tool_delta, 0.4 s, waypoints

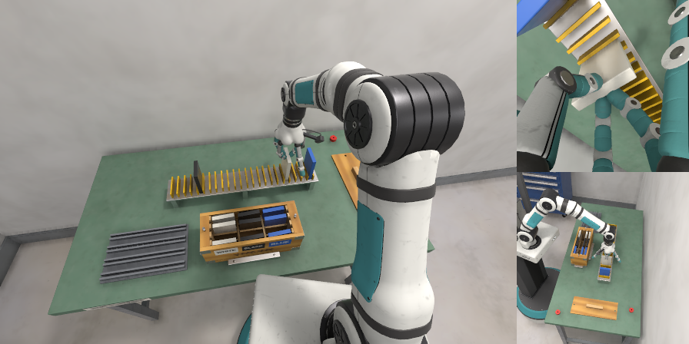R 106 626 571, 0 100 0, -99 0 -15, 10, tips 0 -14 146, 96 -31 142, 7 11 146, -7 11 146, -99 -32 140. Base. Camera 826, 0 79 62, 100 0 0

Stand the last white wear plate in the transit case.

R570510453500500534490t500515491i503499497m496488493r505489493l499500499 B500500500
